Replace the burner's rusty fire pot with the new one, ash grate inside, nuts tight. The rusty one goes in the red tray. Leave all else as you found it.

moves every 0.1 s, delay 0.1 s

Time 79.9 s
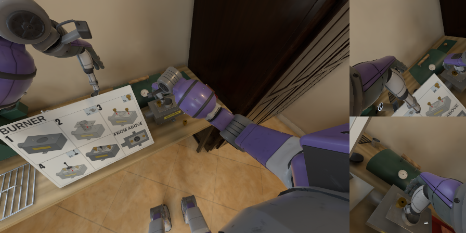C555 R482621359500600500452500588031t508526623i524572625m506571625r490540566e554589296 L440564334500600500525500403096t515512623i521394624m504394625r487393622e397554266 E486556

R488500496t508496501
R488500501t509500501
R489499505t508504500
R491499509t507507500
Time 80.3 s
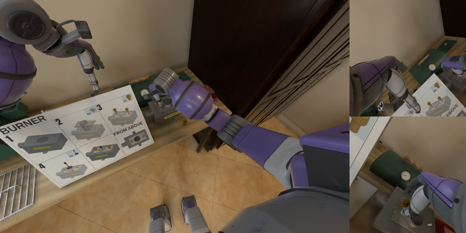C555 R478621358500600500452500588042t513515625i524572625m506571625r490540566e551589296 L440564334500600500525500403096t515512623i521394624m504394625r487393622e397554267 E486556

R495500512t504510499
R501500513t501512499
R506499513t497513498
R511499510t493512498
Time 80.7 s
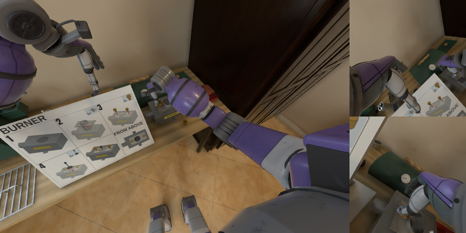C555 R476621361500600500452500588040t524516625i524572625m506571625r490540566e548588298 L440564334500600500525500403096t515512623i521394624m504394625r487393622e397554267 E486556

R515500507t491509499
R516502500t489502500
R514503494t486495501
R508503490t487489502
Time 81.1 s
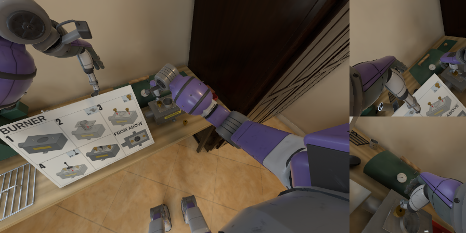C555 R480620363499600500452499588020t522536621i524572625m506571625r490540566e551588298 L440564334500600500525500403096t515512623i521394624m504394625r487393622e397554266 E486556

R503503488t490484503
R498502488t496483503
R494502491t501486502
R491500495t504491501
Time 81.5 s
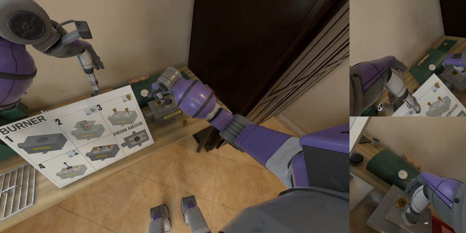C555 R481621359500600500452500588032t507525623i524572625m506571625r490540566e553589295 L440564334500600500525500403096t515512623i521394624m504394625r487393622e397554266 E486556

R491500498t505496501
R490500501t507500501
R490500504t506503501
R493499508t505506500
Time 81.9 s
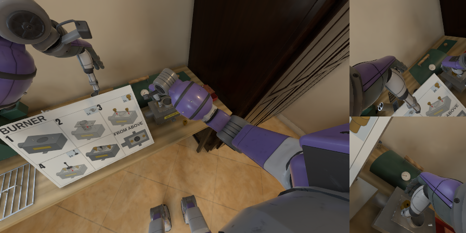C555 R478621358500600500452500588043t511513625i524572625m506571625r490540566e550590295 L440564334500600500525500403096t515512623i521394624m504394625r487393622e397554267 E486556

R496500512t505510500
R501500514t502513499
R506500514t499517498
R512500511t494518498
